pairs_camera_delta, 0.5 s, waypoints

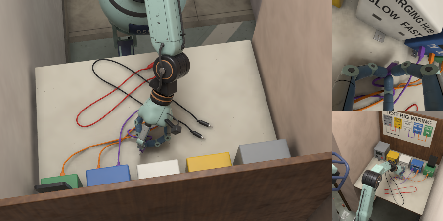R -59 96 1402, -29 83 48, -95 -19 -25, 8, tips 0 -10 132, 14 8 131, -9 7 132. Base. Camera 1328, -1 -45 -90

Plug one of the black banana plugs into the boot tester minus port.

position x=+0 y=+11 z=+17 rotation rx=-1.8 ry=+0.1 rz=+3.8 grip=-4 thumb thumb_x=+0 thumb_y=+2 thumb_z=-2 index index_x=+0 index_y=+0 index_z=+0 middle middle_x=+2 middle_y=-3 middle_z=-2 | base forward=+0 left=+0 turn_left=+0.0
